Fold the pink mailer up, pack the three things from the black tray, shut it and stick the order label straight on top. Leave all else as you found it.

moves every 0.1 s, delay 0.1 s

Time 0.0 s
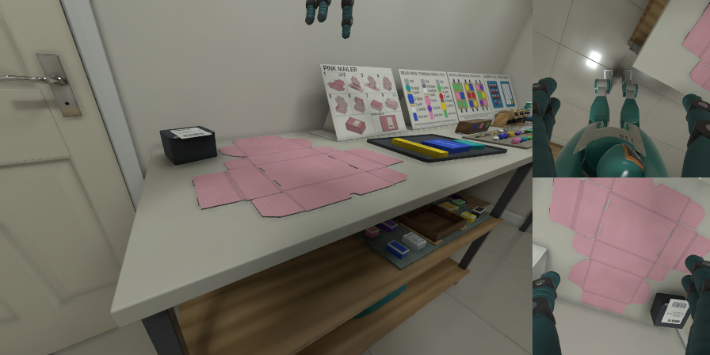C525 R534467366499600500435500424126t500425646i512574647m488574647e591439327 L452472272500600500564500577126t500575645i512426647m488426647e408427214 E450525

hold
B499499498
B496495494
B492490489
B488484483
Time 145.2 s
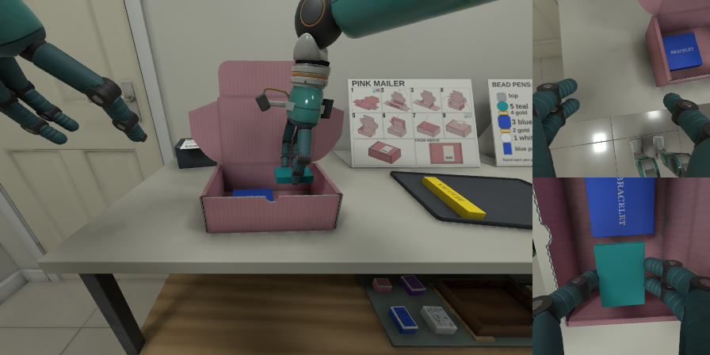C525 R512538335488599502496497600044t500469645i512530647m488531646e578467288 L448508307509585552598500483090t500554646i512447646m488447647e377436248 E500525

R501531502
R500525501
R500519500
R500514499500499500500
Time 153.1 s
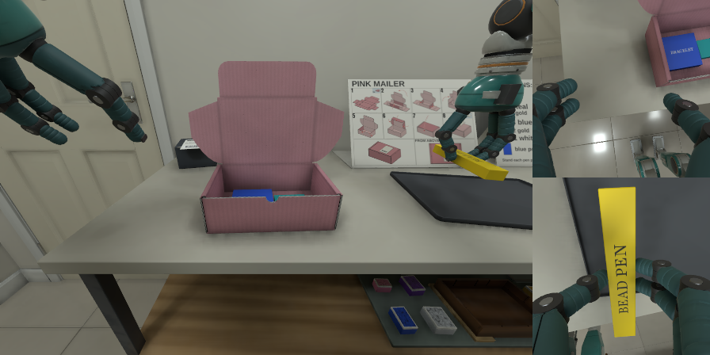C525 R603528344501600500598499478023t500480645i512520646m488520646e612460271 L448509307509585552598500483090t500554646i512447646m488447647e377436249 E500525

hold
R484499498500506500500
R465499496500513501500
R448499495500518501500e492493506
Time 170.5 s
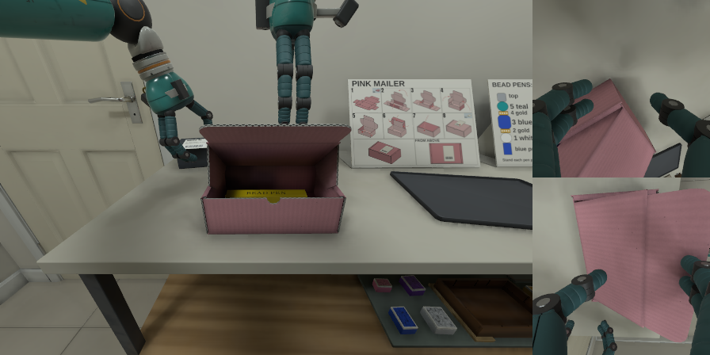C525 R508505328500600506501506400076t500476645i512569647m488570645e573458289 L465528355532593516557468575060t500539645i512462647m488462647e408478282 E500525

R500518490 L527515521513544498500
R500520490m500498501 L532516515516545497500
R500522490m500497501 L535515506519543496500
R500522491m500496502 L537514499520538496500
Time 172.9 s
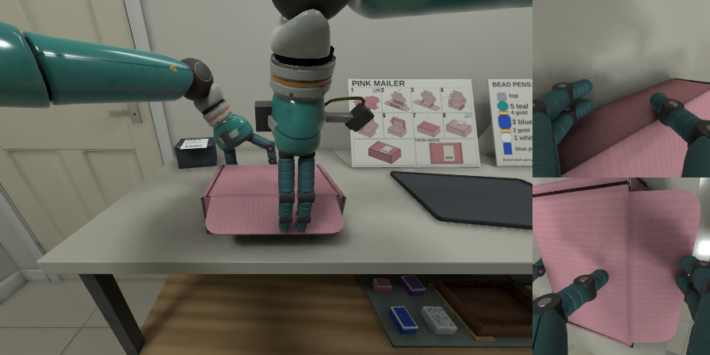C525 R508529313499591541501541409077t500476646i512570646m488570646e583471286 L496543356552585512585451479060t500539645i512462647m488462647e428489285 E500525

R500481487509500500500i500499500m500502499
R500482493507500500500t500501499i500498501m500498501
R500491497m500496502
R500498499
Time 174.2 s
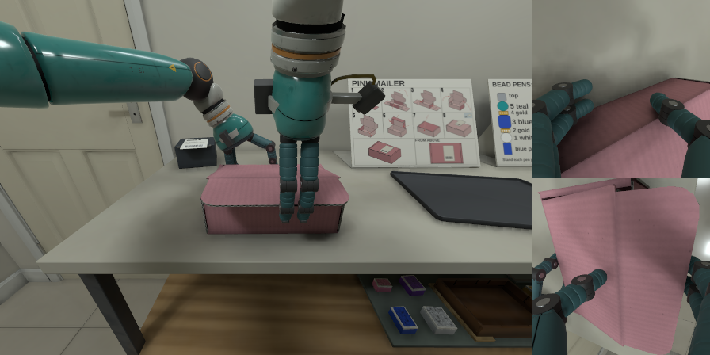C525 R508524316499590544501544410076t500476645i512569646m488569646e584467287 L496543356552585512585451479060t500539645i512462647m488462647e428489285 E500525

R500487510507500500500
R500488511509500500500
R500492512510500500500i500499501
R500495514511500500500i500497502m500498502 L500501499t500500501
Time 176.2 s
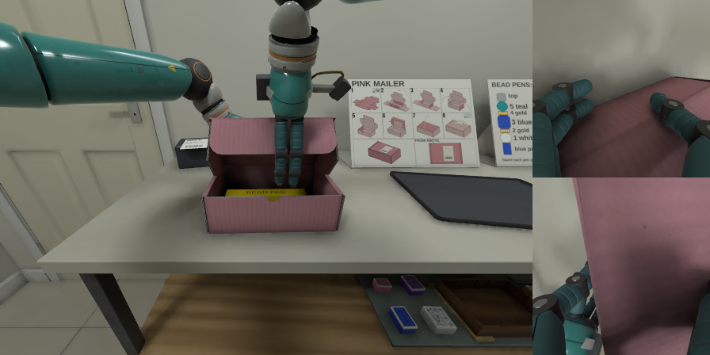C525 R507522335498590543501543410084t500469647i512572646m488569647e580467288 L496543356552585512585451480060t500539645i512462647m488462647e428490285 E500525

Ri500498501
Rt500515497i500497501m500495501 Lt500501501
hold
hold
hold
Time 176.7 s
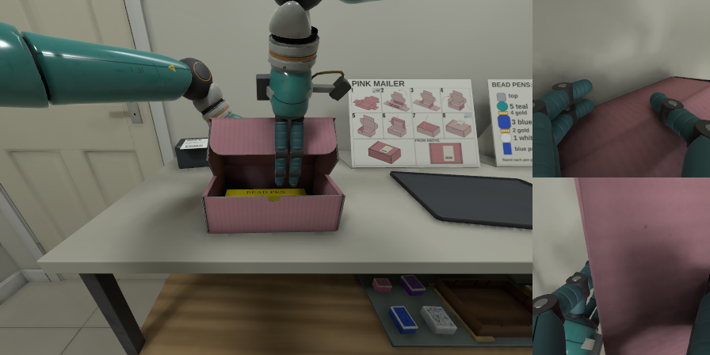C525 R508522335498590543501543410083t500470647i512571646m488569647e580467288 L496543356552585512585451480060t500539646i512462647m488462647e428489285 E500525

R501512502494499499500i500496501m500501499
R501514505492499499500i500494502 Lt500501500
R501514506490499499500i500493502
R501513505490499500500
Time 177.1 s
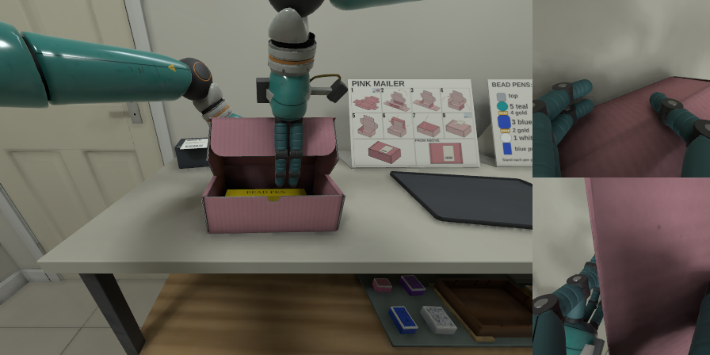C525 R507524337499592539503539408083t500471647i512571646m488571646e578467288 L496543356552585512585451480060t500539646i512462647m488462647e428489285 E500525

R501512502491500500500m500497502
R501512500492500499500m500496502
Lt500501499
hold
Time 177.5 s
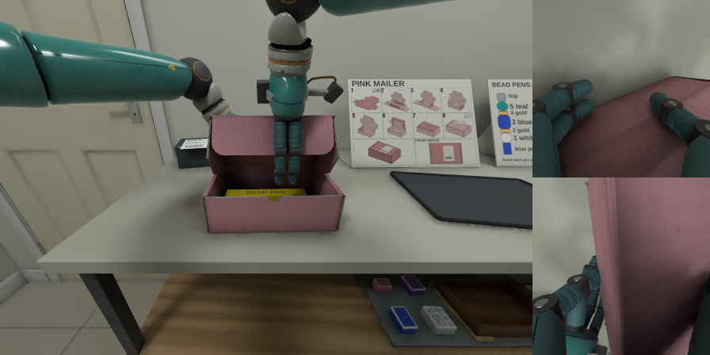C525 R507525338498594534503534406081t500471647i512569647m488569647e577468288 L496543356552585512585451480060t500539645i512462647m488462647e428489285 E500525

Rm500499500
Rm500499500
Ri500495502
hold
Rm500498501
R501513497 Lt500501501
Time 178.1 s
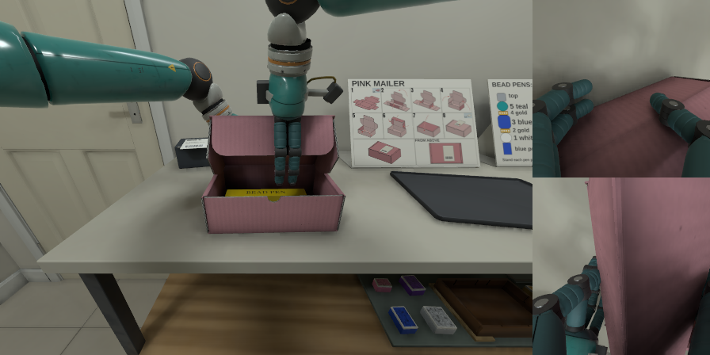C525 R507525338498594534503534406080t500471647i512569647m488569646e577468288 L496543356552585512585451480060t500539645i512462647m488462647e428489285 E500525

R501516497496500499500
R501519496497500499500
R501517495498500500500
R501515495498500500500
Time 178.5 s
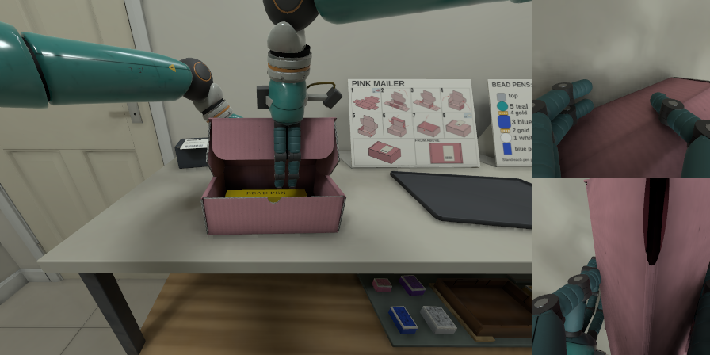C525 R507527338499594535503535406078t500472647i512567648m488568647e577469288 L496543356552585512585451479061t500540646i512462647m488462647e428490285 E500525

R502514496498500499500 Lt500499500
hold
hold
hold
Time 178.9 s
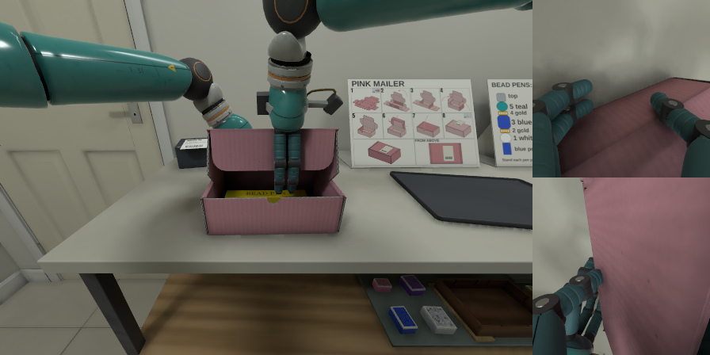C525 R507528338498593538502538407077t500473647i512567648m488568647e578470288 L496543356552585512585451479060t500540646i512462647m488462647e428490285 E500525

R501502498502500499500 L499500500500499500500
R501492499509500500500 L498500499500498500500
R500485501513499500500m500501499
R499482502513499500500t500507499i500495501m500502499e505489498
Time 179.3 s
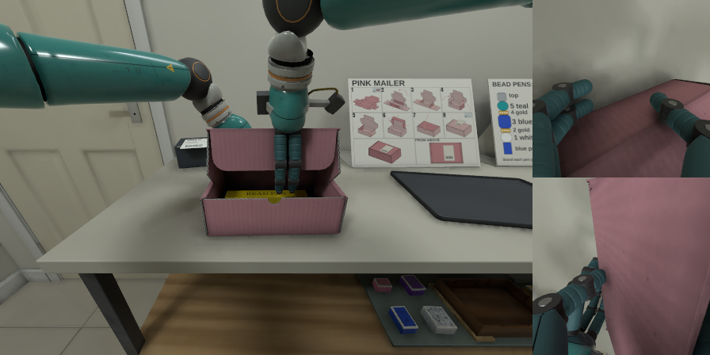C525 R507525337498588547502547412070t500480646i512567648m488568647e580468288 L495543355551585513585451481060t500539646i512462647m488462647e426490285 E500525

R500490502508500500500m500501499
R500497502t500507499i500498501m500501500
R500503500497500500500 L500503499
R500505499493500500500 Lt500501499
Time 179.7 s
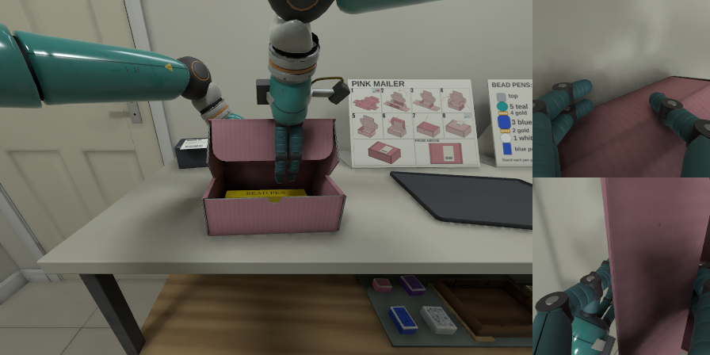C525 R507521338498583556503556417064t500486645i512565648m488569646e581466287 L495543356551585513585451481059t500539646i512462647m488462647e426490285 E500525

Rt500506499i500497501
Rt500508498i500495501
R500500500500500500500t500510497 L500500500
Rt500511497
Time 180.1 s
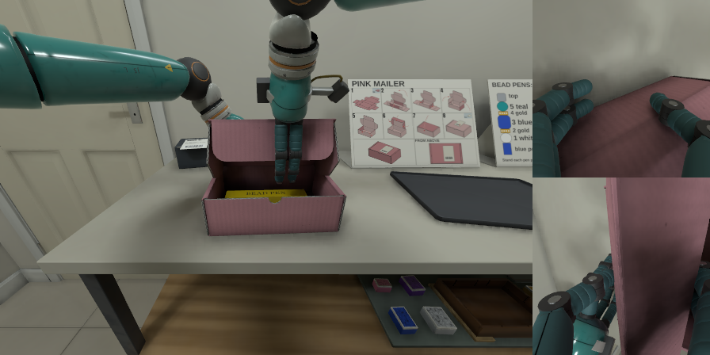C525 R507521338498585552503552415065t500486646i512567648m488570646e580466287 L495543356551585513585451481060t500539645i512462647m488462647e426490285 E500525

Rt500511497
Rt500511497i500495502
Lt500500501
hold
R500507497495500499500 L500502500
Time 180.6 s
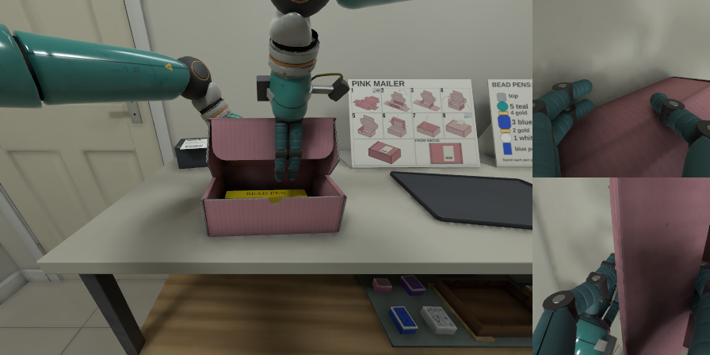C525 R507521339498585553502553415062t500489646i512568648m488570646e581466287 L495543356551585513585451481060t500540646i512462647m488462647e426490285 E500525

R500512494490500499500
R500514492488500499500m500499500 L501502500
R500512495489500499500i500493502 L501502500
R500508497492500500500t500506498i500492502
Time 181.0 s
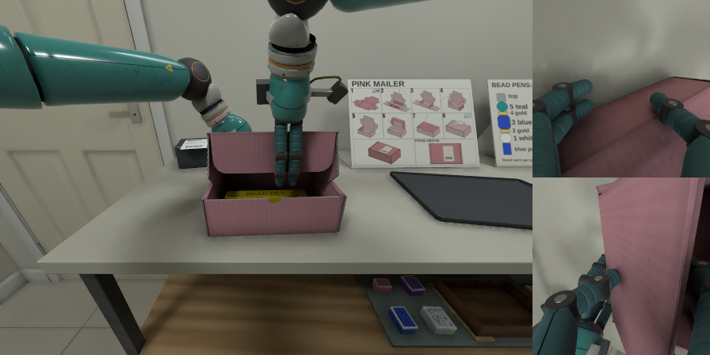C525 R507524336499590543503543410059t500493645i512568648m488569646e579467288 L495543356551585513585451481060t500539646i512462647m488462647e427490285 E500525

R500505498t500504499
Lt500500499
R500505499498499499500i500494502
hold
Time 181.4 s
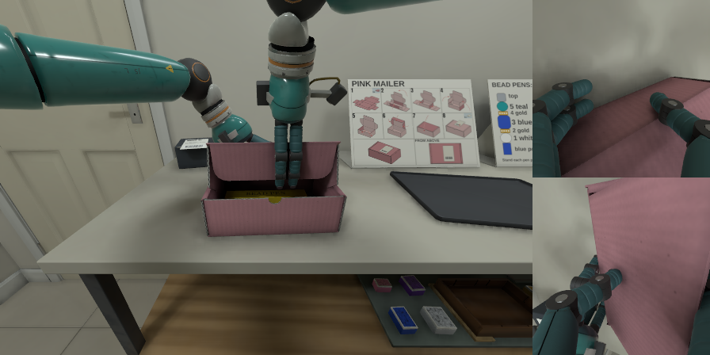C525 R507524336499592540503540408058t500493645i512567648m488569646e579467288 L496543356551585513585451481060t500539645i512462647m488462647e427490285 E500525

R500504499498500500500
hold
R501501500504499500500 L499500500500499500500
R501495500513497500500 L498500500500497500500
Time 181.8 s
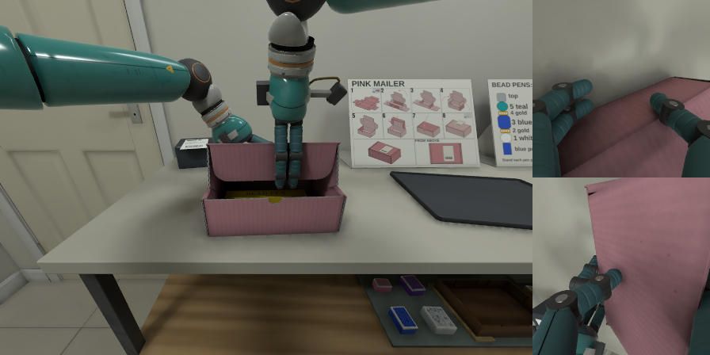C525 R507524336498591542503542409058t500493645i512567648m488569646e579467288 L495543355551585513585451481060t500539645i512462647m488462647e426490285 E500525

R501494496513497500500 L498500500t500500501
R501497492507499500500 L499500499
R501503492495500500500t500501499
R500508493484500499500
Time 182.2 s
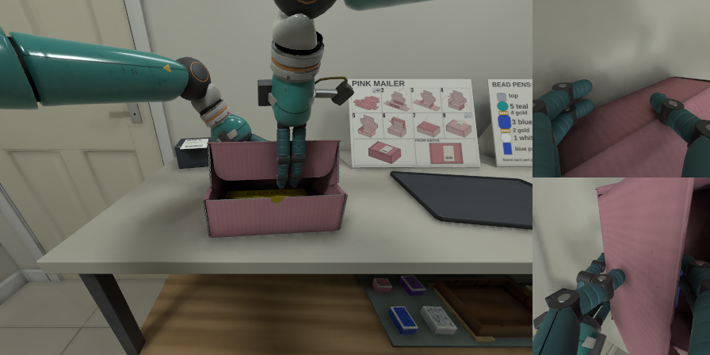C525 R508523334497587550505550413056t500494645i512566649m488569646e582467287 L495543355551585514586451483060t500539646i512462647m488462647e425490284 E500525

R500510494482500499500t500503499
R500508496486500499500i500496501
R500507497489500500500
R500507497489500500500
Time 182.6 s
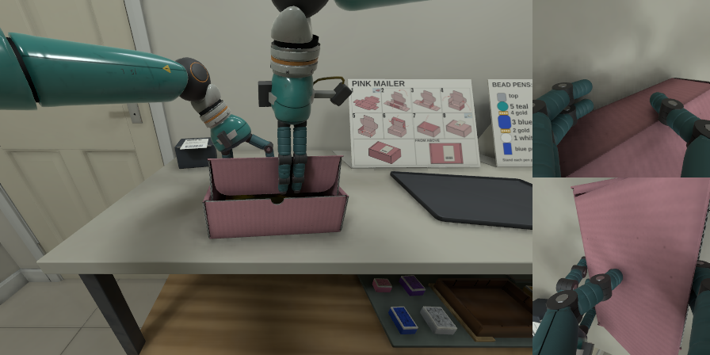C525 R508526332498595531506531405058t500493645i512566649m488569646e579467288 L495543355551585514586451483060t500539646i512462647m488462647e425490284 E500525

R500508497488500499500
R500509498487500499500
R500509499488500499500i500494502
R500508499490500499500t500507497i500492502
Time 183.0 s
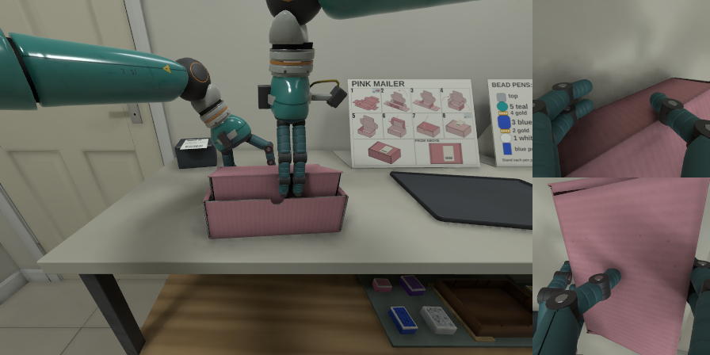C525 R508528330499599515506515401061t500491646i512569648m488570646e575469289 L495544355551585514586451483060t500539646i512462647m488462647e425490284 E500525

R500507499493500499500m500498501
R500506499t500509497i500490503m500496502
Ri500489503m500494503
Rt500510496m500491503
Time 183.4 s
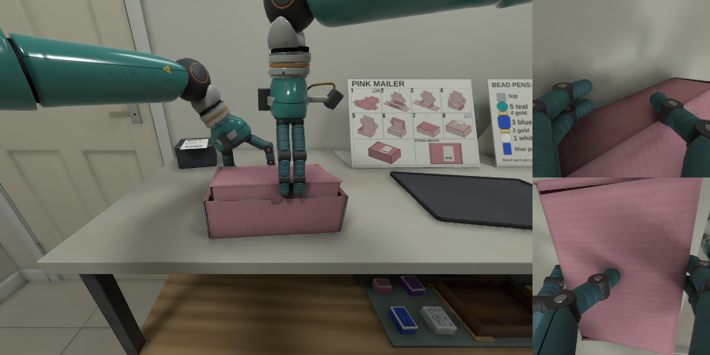C525 R508529330499600508505508401064t500490646i512570648m488571646e574469289 L495544355551585514586451483060t500539646i512462647m488462647e425490284 E500525

Rt500509496i500490502m500498500
R501500494502498500500t500504498i500496501m500499499
R502492486507497500500t500499501i500501500m500501500 L499500500500499500500
R503484488t500495502i500505500m500504500 L499499499500498500500
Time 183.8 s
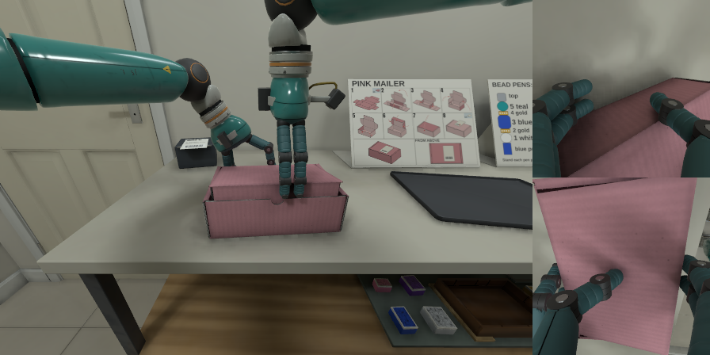C525 R508526326499599515508515401060t500492645i512568648m488571646e577468288 L495543355551585514586451484060t500539646i512462647m488462647e425490284 E500525

R501479495500499500500t500482501i500506499m500505500 L500499498500498500500
R499479504497500500500t500470500
R499479512t500462500i500502499m500501500 L499502500
R498487524500500500500t500453499
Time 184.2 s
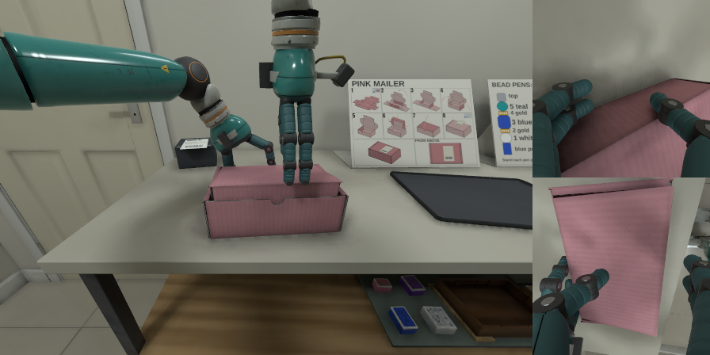C525 R509518328499599513508513401091t500466647i512573647m488575646e577464288 L495543355551585515586451485060t500539646i512462647m488462647e424490284 E500525

R498499534502500500500t500466499
R498512526
R499521507t500490499
R501522496t500495499
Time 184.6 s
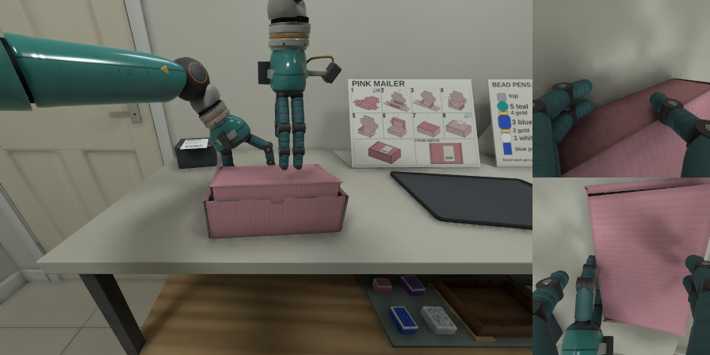C525 R508523337499599514508514401126t500431646i512574647m488575646e572466289 L495544355551585515586451485060t500539646i512462647m488462647e424490284 E500525

R501518495
R501517496
R500517497
R500513499m500499501
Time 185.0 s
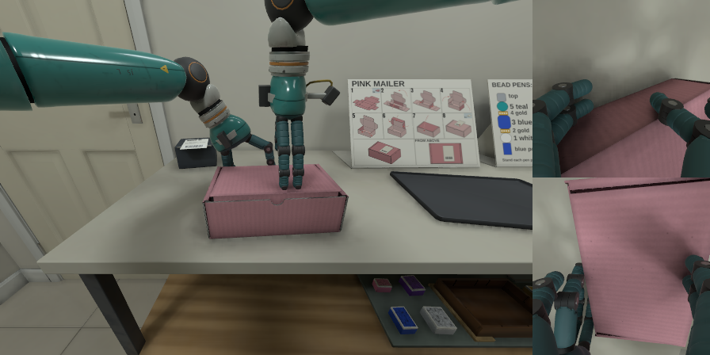C525 R508530336499599514508514401126t500429645i512574647m488574646e573469289 L495544355551585515586451485060t500539646i512462647m488462647e424490284 E500525

R500507500
hold
hold
R500494500t500501500i500499499m500498500 L500496506t500498500i500502500m500502500
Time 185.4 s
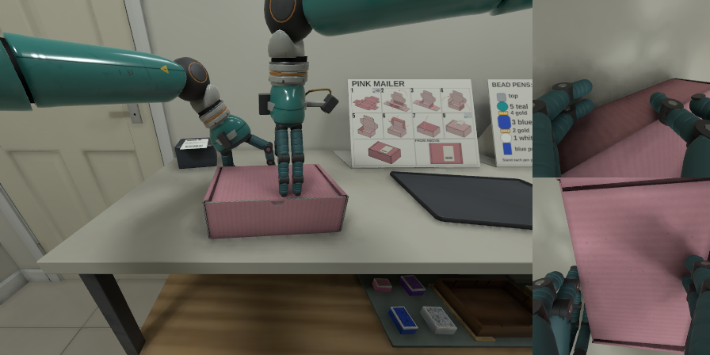C525 R508531336499599514508514401126t500429645i512574647m488574647e573470289 L495543355551585515586451485060t500539646i512462647m488462647e424490284 E500525

R500486500t500510500i500490500m500490500 L497491511t500490500i500510500m500510500
R500475500t500511500i500489500m500489500 L489478511t500497500i500502500m500502500
R501471499501498500500t500510500i500489500m500490499 L480471508500498500500t500489498i500508499m500508499
R508477494503491498500t500506500i500489500m500490499 L480476504499491504500t500494500i500505500m500505500
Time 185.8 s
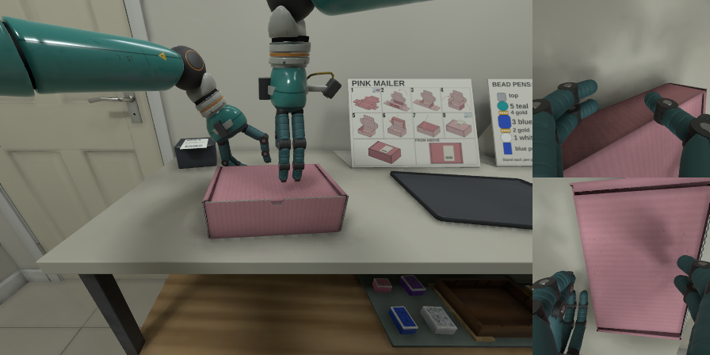C525 R508521336499599515509515402106t500440646i512563647m488563647e573465289 L490535359551585516586451486049t500533646i512467647m488467647e423485285 E500525

R517489489506483497500t500505500i500489500m500490500 L484488501497483508500
R526493484509475495500t500504500i500489500m500489500 L485492501496475510500i500504500m500504500
R531492480510470493500t500505500i500489500m500488500 L482492501497469511500t500492498i500506499m500507499
R533491477510467491500t500506500i500489500m500489500 L480491500500466510500t500499500i500502500m500502500
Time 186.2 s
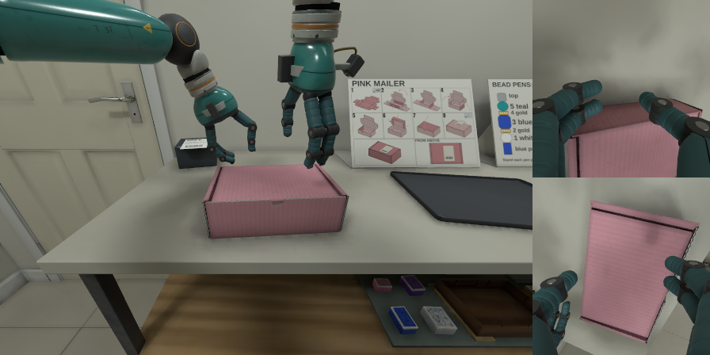C525 R520516328498596530549526417085t500446646i512548647m488548647e588461285 L481530360527592528590466525033t500525645i512475646m488475646e419479285 E500525

R533492477509466490500t500507500i500489500m500489500e543486479 L479492501503465508500
R533492478509467489500t500508500i500489500m500488500 L479494502506466506500
R533491479509468488500t500508500i500488500m500488500 L479495503509466504500t500502500
R534492478508468487500t500508500i500488500m500488500 L478498503512467500500
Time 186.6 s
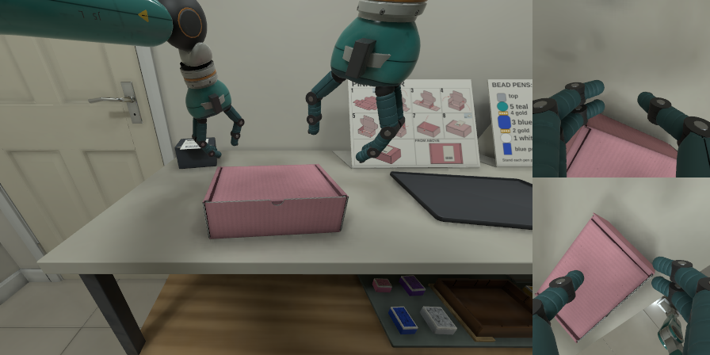C525 R533513320497591542583526450066t500454646i512537647m488537647e606456275 L472528361504590543573468560035t500526646i512474646m488475647e415475285 E500525

R534491478507467486500t500508500i500489500m500489500 L478501504515469497500
R533491479507467485500t500510500i500494500m500495500 L478504505516471495500
R532491480507469486500t500512500i500496500m500496500 L478506507518473493500
R528493482505473488500t500512500 L478508508520475490500
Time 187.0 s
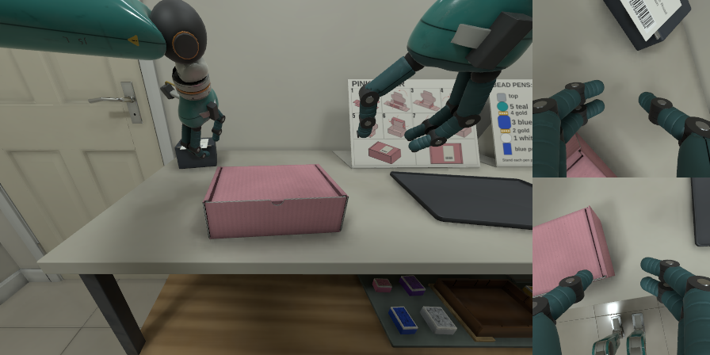C525 R547509312494586551600509498046t500465646i512528647m488528647e622451259 L462528364486577562540447575036t500527645i512474646m488475647e411479282 E500525

R521494487504480490500t500504499i500494499m500494499 L480509507521477487500
R511496493502489494500t500503500i500499500m500499500 L479509508521480484500
R503499498t500502500 L479509508521483483500
L482507507518487485500e487510491
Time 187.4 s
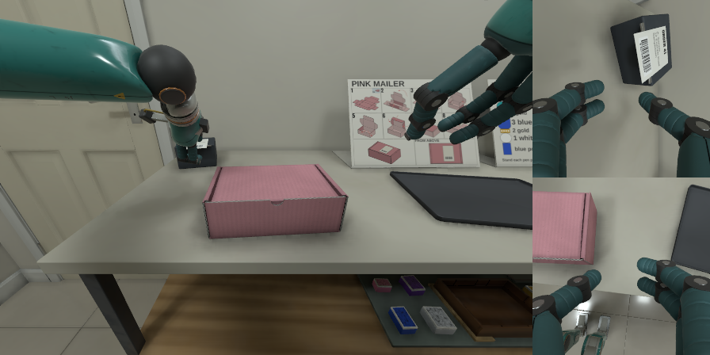C525 R553507308492585553599499517037t500471646i512525647m488525647e627448251 L453532368480559578503420561036t500527645i512474647m488475647e405490277 E500525

R500501501500500500500i500501500 L489505505514492488500e491478502
L493503503509496492500e496468506
L495501501503498496500e499482503
L498502500
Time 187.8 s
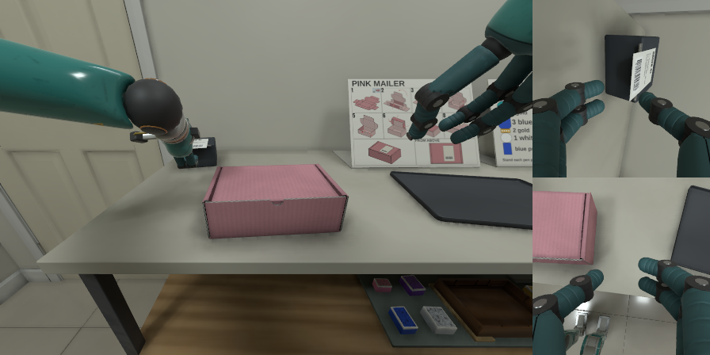C525 R553507308492585553599499517036t500473646i512526647m488526647e627449251 L449533369480550585489413548036t500527645i512474647m488475647e403481278 E500525

hold
hold
hold
L499502506
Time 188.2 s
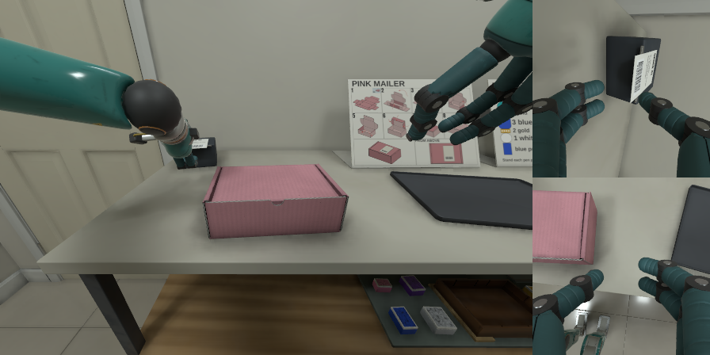C525 R553507308492585553599499517036t500473646i512526647m488526647e627449251 L449533369480550584489413549036t500527645i512474647m488475647e403481278 E500525

L498504513
R500500500 L498505519
L497506523
L496505525
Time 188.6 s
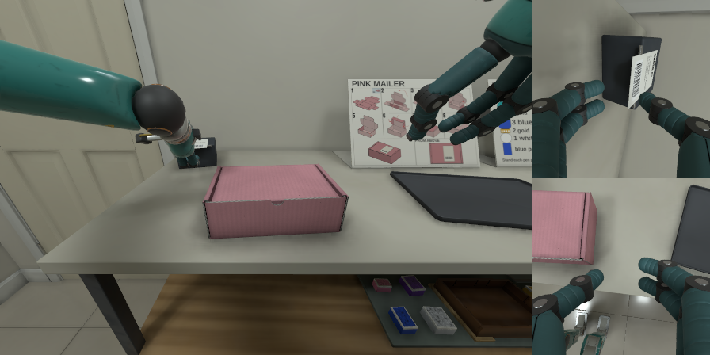C525 R553507308492585553599499517036t500473646i512526647m488526647e627448251 L447536378480550584489414549036t500527645i512474647m488475647e407483280 E500525

L495504524
L496503520
L496502515
L498501509
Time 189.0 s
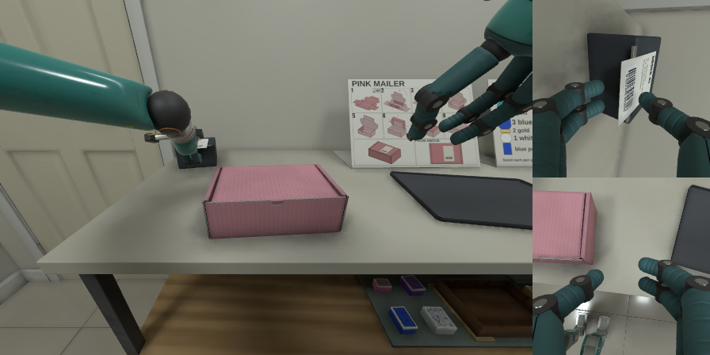C525 R553507308492585553599499517036t500473646i512526647m488526647e627449251 L446537386480550584489414549036t500527645i512474647m488475647e412484282 E500525

hold
L500500500
hold
Lt500496500i500504500m500504500
Lt500495500i500505500m500505500
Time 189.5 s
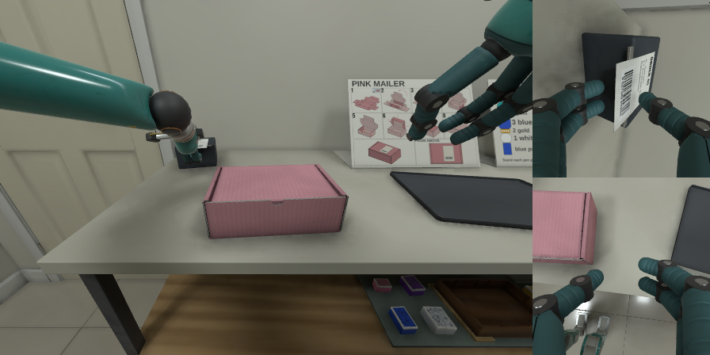C525 R553507308492585553599499517036t500473646i512526647m488526647e627449251 L446537387480550584489414549035t500527645i512475647m488475647e413484282 E500525

Lm500505500
Lt500495500i500505500m500505500
Lt500495500i500505500m500505500
Lt500495500i500505500m500505500
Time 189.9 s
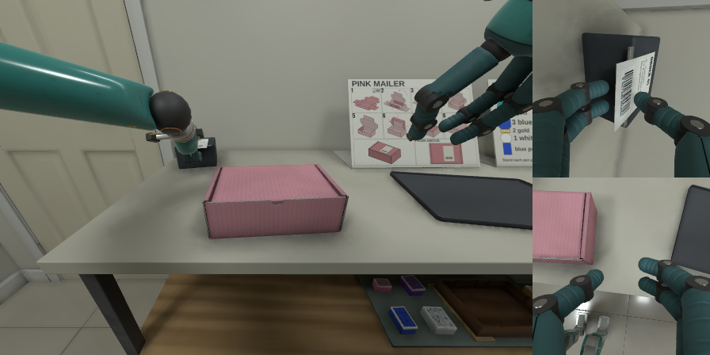C525 R553507308492585553599499517036t500473646i512526647m488526647e627449251 L446537387480550584489414549021t500520645i512481647m488482647e413484282 E500525

Lt500495500i500505500m500505500
Lt500495500i500505500m500505500
Lt500495500i500505500m500505500
Lt500495500i500505500m500505500
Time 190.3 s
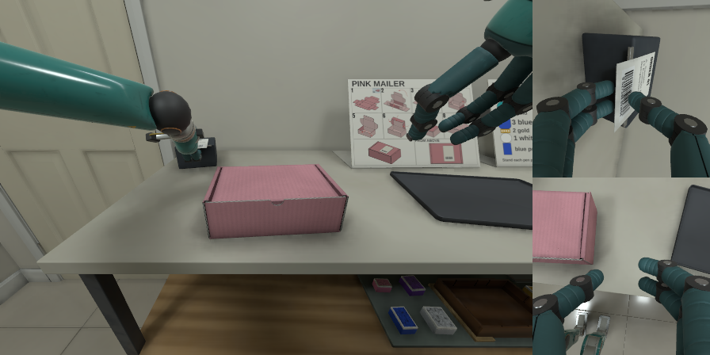C525 R553507308492585553599499517036t500473646i512526647m488526647e627449251 L446537387480550584489414549010t500514645i512487647m488487647e413484282 E500525

Lt500495500i500505500m500505500
Lt500495500i500505500m500505500
Lt500495500i500505500m500505500
Lt500499500i500505500m500505500
